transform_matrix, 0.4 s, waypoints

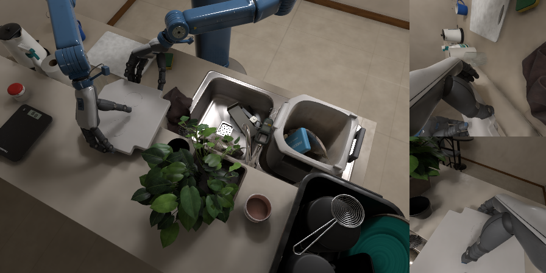R 751 -694 424, 13 40 -91, 78 -61 -16, 136, tips 21 -16 175, 30 150 176, 6 152 177, -18 152 172, -40 148 145. L 549 -543 386, 58 -43 -70, 74 64 22, 104, tips 32 -5 177, 30 -131 178, 6 -131 177, -14 -136 172, -39 -135 152. Camera 1258 -504 1242, -41 12 -91, 32 95 -2
right matrix: 0.613 0.780 0.126 0.751 0.687 -0.606 0.401 -0.694 0.389 -0.159 -0.907 0.424; gripper: 0.136; thumb: 0.021 -0.016 0.175; index: 0.030 0.150 0.176; middle: 0.006 0.152 0.177; ring: -0.018 0.152 0.172; little: -0.040 0.148 0.145
left matrix: -0.352 0.738 0.575 0.549 0.641 0.638 -0.426 -0.543 -0.682 0.219 -0.698 0.386; gripper: 0.104; thumb: 0.032 -0.005 0.177; index: 0.030 -0.131 0.178; middle: 0.006 -0.131 0.177; ring: -0.014 -0.136 0.172; little: -0.039 -0.135 0.152

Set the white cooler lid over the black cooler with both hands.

right matrix: 0.632 0.766 0.119 0.747 0.668 -0.616 0.417 -0.684 0.393 -0.184 -0.901 0.443; gripper: 0.128; thumb: 0.022 -0.016 0.175; index: 0.030 0.141 0.179; middle: 0.005 0.137 0.179; ring: -0.017 0.140 0.175; little: -0.040 0.140 0.150
left matrix: -0.347 0.745 0.570 0.554 0.640 0.632 -0.436 -0.543 -0.685 0.214 -0.696 0.413; gripper: 0.107; thumb: 0.021 -0.004 0.177; middle: 0.005 -0.131 0.177; ring: -0.018 -0.132 0.173
